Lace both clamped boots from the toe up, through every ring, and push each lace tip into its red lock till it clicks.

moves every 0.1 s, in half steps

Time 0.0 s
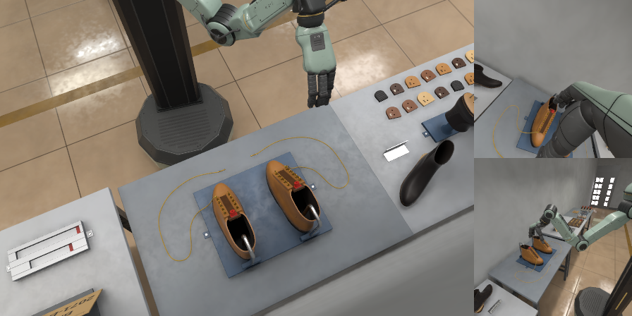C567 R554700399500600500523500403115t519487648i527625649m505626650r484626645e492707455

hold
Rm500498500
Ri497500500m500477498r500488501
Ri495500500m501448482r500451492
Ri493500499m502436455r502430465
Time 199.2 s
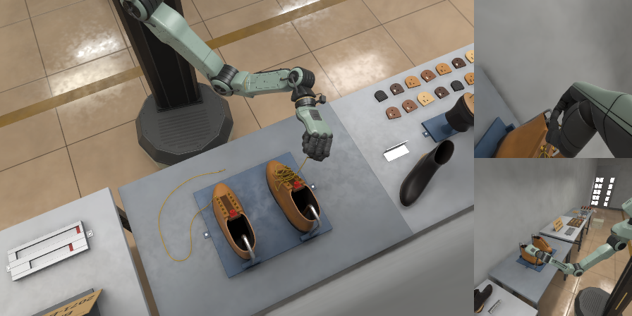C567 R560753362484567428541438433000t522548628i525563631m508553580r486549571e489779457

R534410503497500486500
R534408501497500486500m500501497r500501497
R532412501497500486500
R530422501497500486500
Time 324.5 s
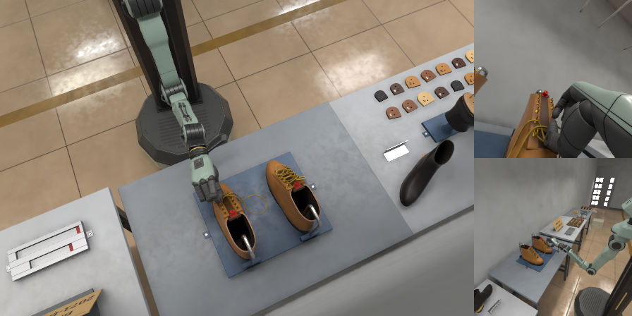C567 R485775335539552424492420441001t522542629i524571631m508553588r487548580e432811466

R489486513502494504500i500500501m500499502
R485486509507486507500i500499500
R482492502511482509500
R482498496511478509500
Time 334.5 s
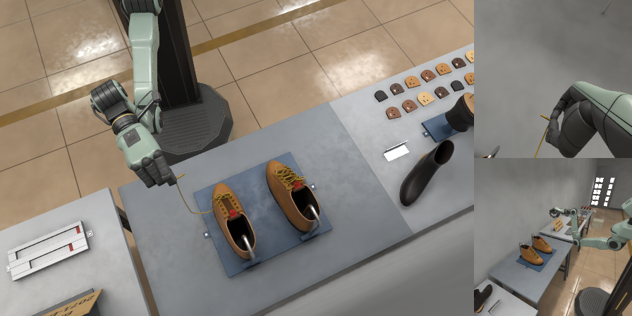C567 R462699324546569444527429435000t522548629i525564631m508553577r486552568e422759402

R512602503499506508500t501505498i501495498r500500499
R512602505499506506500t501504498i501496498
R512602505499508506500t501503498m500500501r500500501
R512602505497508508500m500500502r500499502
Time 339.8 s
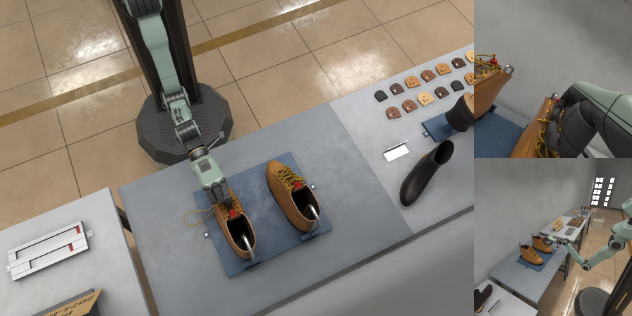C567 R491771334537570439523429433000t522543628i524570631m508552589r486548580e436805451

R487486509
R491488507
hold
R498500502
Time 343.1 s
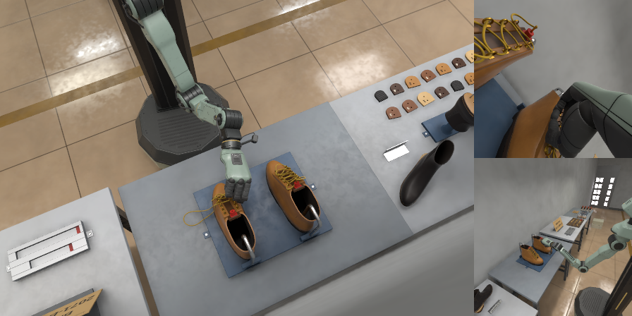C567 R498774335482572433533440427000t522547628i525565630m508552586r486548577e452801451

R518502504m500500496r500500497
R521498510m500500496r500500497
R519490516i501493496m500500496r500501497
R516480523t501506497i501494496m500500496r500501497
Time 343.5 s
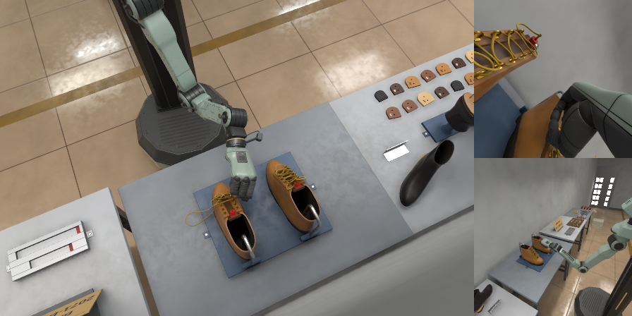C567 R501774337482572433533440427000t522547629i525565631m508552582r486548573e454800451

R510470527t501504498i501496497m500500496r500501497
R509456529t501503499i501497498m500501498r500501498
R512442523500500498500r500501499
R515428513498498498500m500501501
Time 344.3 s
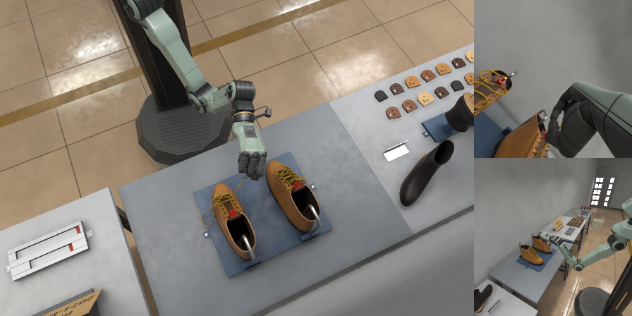C567 R509744345485571431532437429000t522547629i525565631m508553579r486550571e468789443

R524400504498498496500
R524400504498498496500
R524400504496498496500
R524400504496498494500
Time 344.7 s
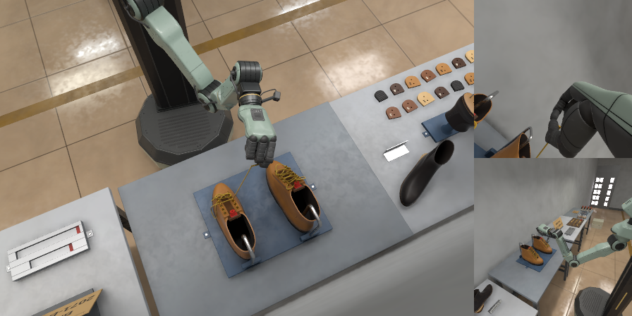C567 R514724345488570429531435431000t522547629i525565631m508554579r486550571e478775436

R524400504496496494500
R524398504
R524400504498498496500
R524402504496498494500
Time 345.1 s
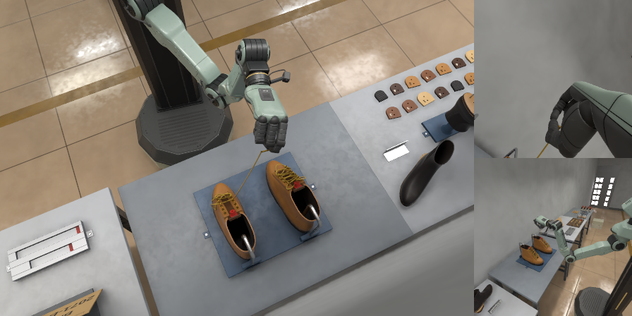C567 R521699346492568427530432433000t522547629i525565631m508554579r486550571e488758430

R522408504496498494500
R518416504498498496500
R516430503498498496500
R512444501
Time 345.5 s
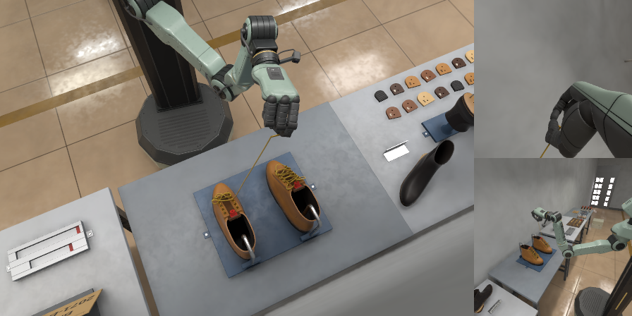C567 R526680347495567426529430434000t522547629i525565631m508554579r486550571e494742428

R508464501498498498500
hold
R500498500
hold
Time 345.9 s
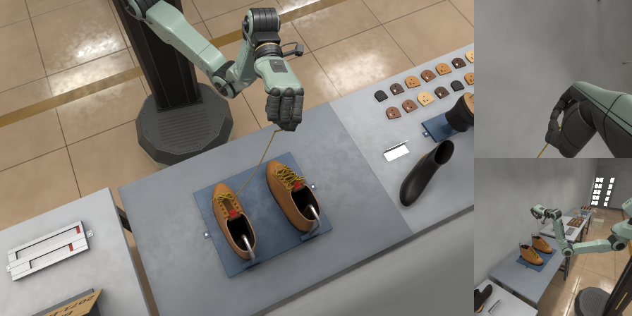C567 R527675347496567426529429435000t522547629i525565631m508554579r486550571e495738428

hold
hold
hold
hold
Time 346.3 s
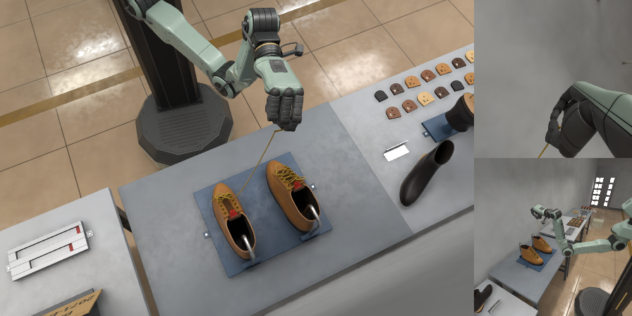C567 R527675347496567425529429435000t522547629i525565631m508554579r486550571e495739428

hold
hold
hold
hold
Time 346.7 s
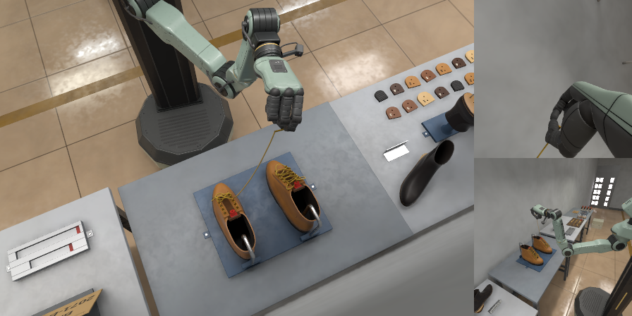C567 R527675347496567425529429435000t522547629i525565631m508554579r486550571e495739428

hold
hold
hold
hold
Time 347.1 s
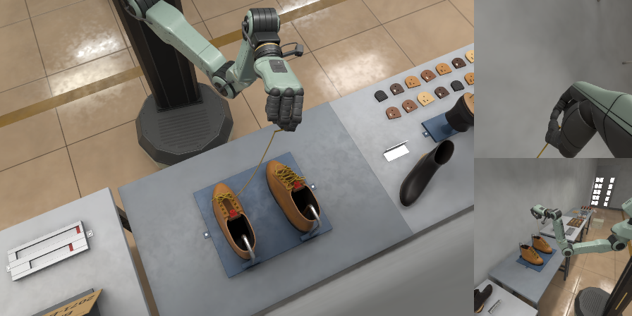C567 R527675347496567425529429435000t522547629i525565631m508554579r486550571e495739428

hold
hold
hold
hold
R496518498
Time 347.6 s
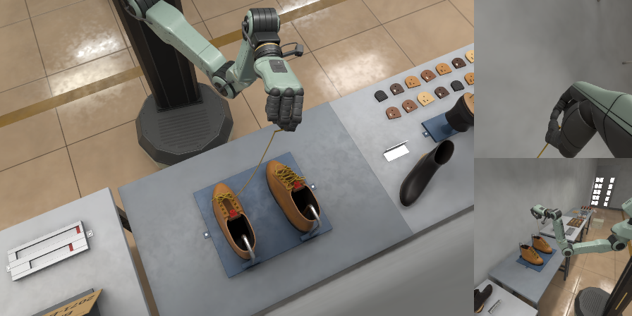C567 R527675347496567425529429435000t522547629i525565631m508554579r486550571e495739428

R492540495
R487558491498498498500
R485570491
R481584492500498496500
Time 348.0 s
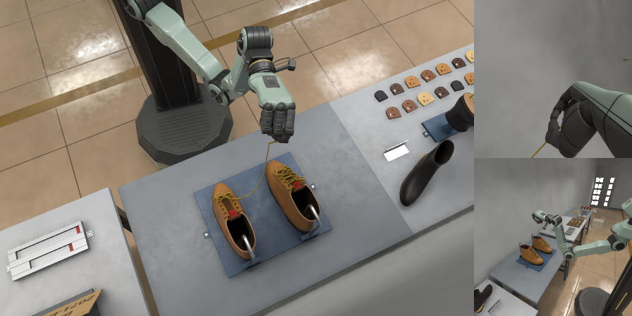C567 R524690345498566425529428437000t522547629i525565631m508554579r486550571e490750428

R479592490500496496500
R479598488498496496500
R479598488
R479600490500498496500
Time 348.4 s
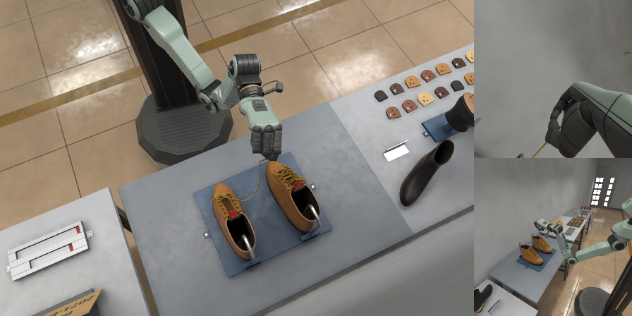C567 R519711343501565424528427438000t522547629i525565631m508554579r486550571e480770432

R479598490500498496500
R479598490500498496500
R479598488500496496500
R479600488498496496500
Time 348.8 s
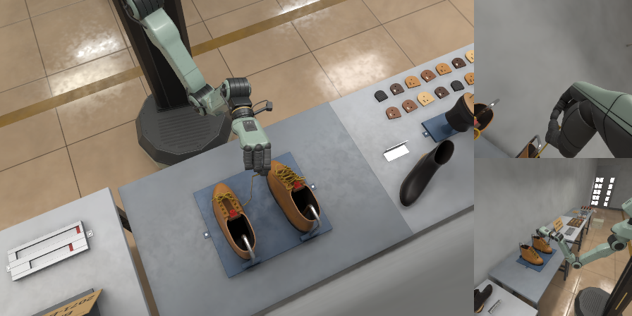C567 R515733340506564423527425439000t522547629i525565631m508554579r486550571e467786439

R477600488
R477594490498498498500
R475584488498498496500
R467566485494500497500
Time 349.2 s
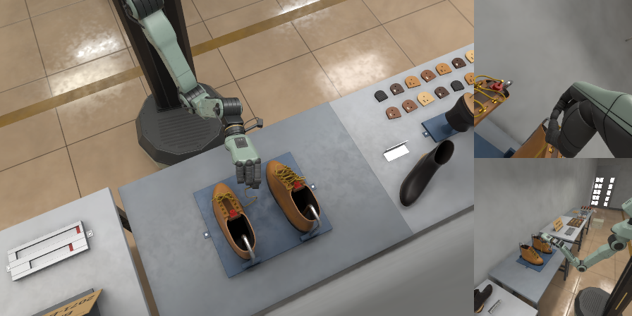C567 R509753338508562422526423441000t522547629i525565631m508554579r486550571e456798448

R458544481490504499500
R452526480490504501500
R452514480490504501500
R458512483492504501500
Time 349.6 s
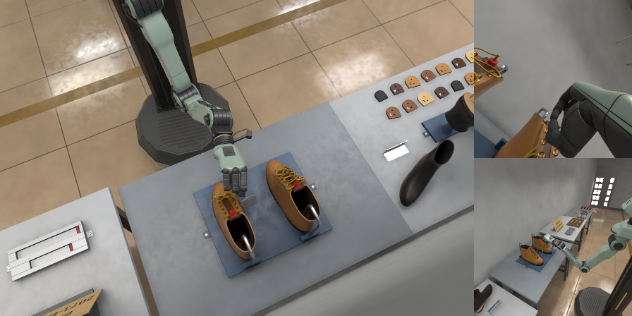C567 R499758333506556417524419447000t522547629i525565631m508554579r486550571e448803452

R465514487
R471512488
R475510490
R484508495
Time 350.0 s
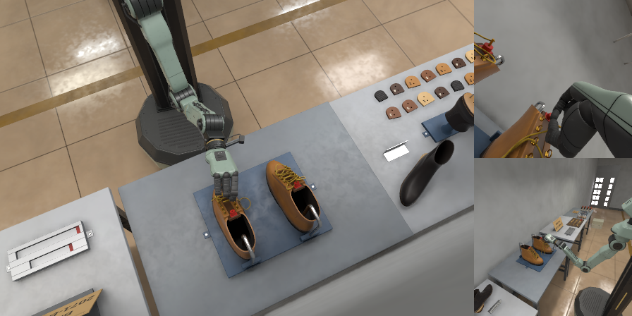C567 R493761331505555417524419447000t522547629i525565631m508554579r486550571e444804453

hold
hold
hold
hold
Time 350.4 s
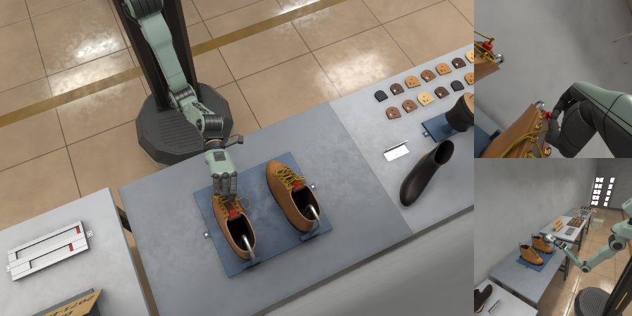C567 R493761331505555417524419447000t522547629i525565631m508554579r486550571e443805453

R498506504507492493500
R495514506515484487500
R493518509519482484500
R493518509519480484500
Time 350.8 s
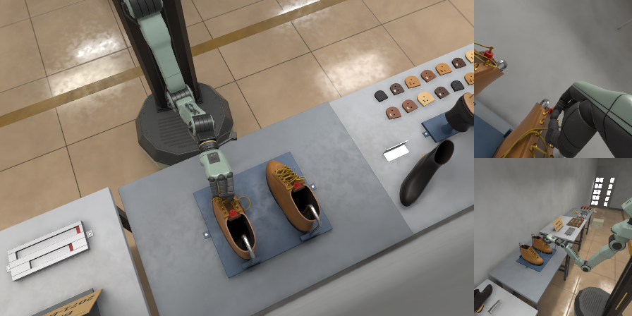C567 R492765333520563425523423441000t522547629i525565631m508554579r486550571e441805453

R495516508519480486500
R495516508519480486500t500504498i500496498
R495516508517482487500
R494518504513486489500
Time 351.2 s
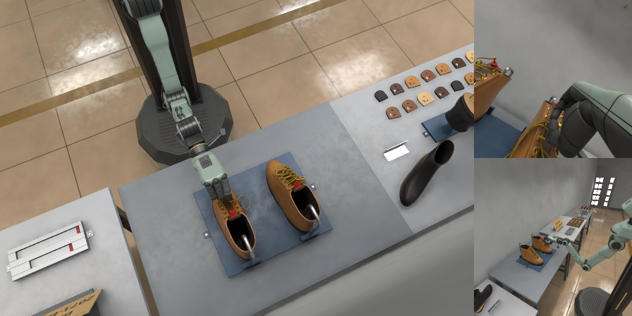C567 R492768335535569436524428435000t522547629i525565631m508554579r486550571e436805451

R496516500507492493500t501503498i501497498
R498514496m500500501
hold
R500502500
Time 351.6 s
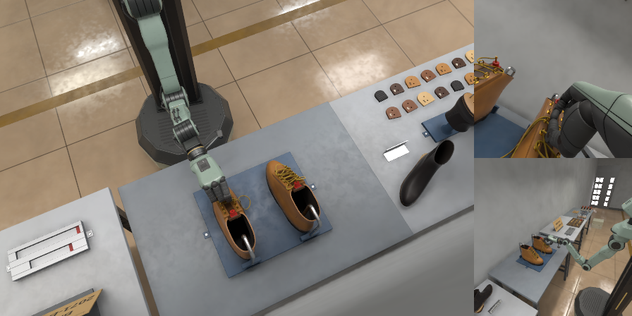C567 R491771335539570440524429434000t522547628i525565631m508553580r486550571e435806452

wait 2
R498502498
R496502496
R496502494
R496500494
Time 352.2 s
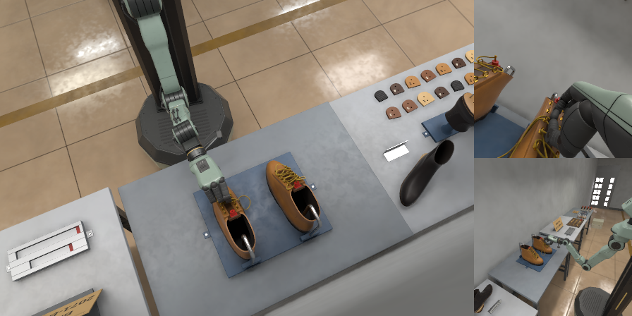C567 R491772334539570440524429434000t522547628i525565631m508554580r486550571e435806451

R496500496
R496500496
hold
hold
